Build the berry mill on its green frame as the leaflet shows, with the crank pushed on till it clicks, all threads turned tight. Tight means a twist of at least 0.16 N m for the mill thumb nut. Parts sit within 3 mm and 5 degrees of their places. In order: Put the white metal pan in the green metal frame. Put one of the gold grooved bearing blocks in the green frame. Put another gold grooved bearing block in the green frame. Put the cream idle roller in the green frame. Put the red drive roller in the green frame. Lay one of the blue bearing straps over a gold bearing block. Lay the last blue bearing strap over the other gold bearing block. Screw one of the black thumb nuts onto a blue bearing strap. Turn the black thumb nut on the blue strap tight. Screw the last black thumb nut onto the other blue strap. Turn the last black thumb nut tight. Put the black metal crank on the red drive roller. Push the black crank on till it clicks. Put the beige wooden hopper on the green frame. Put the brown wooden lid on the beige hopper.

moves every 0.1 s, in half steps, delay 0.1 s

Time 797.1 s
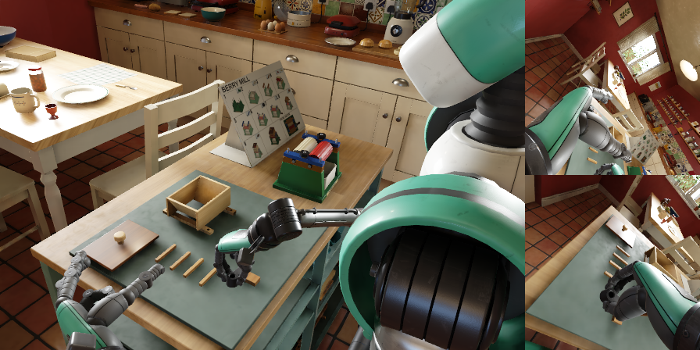C532 R493665412500600499415501552016t515530624i524562626m506559625r490543556l478542551e586637441 L455605356522492597597488477096t515512623i524395624m506394625r489460576l479462579e544644314

hold
R501494507499500501500 Lr500500499l501500498
R504488516494500503500
R509476534487500507500 Ll500499499
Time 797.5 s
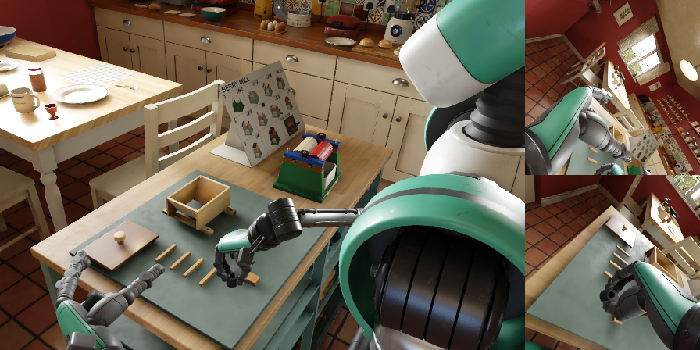C532 R493665413499600498415501552016t515530624i524562626m506559625r490543556l478542551e588637442 L455605355522492597597488477096t515512623i524395624m506394625r490460567l479462560e544644314

R512462556480500512500e544486546
R516448575473500516500
R519440586468500519500
R521436590466500520500
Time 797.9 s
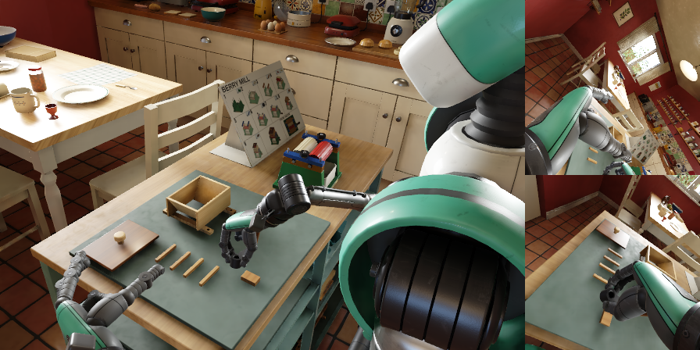C532 R495658422492599485415501552016t515530624i524562626m506559625r490543556l478542551e595634450 L455605355522492597597488477096t515512623i524395624m506394625r490460566l478461560e544644314

R521434593468500519500
R519434592468500519500i496481493m500488494
R519436592466500520500
R521438590466500520500
